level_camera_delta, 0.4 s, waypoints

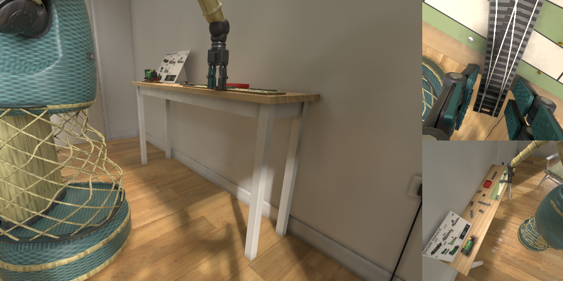R 27 26 958, 0 100 0, 79 0 -62, 44. Base. Camera 855, 1 29 96, 100 -4 0

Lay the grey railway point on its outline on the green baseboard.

R499499500500500500460 B500500500
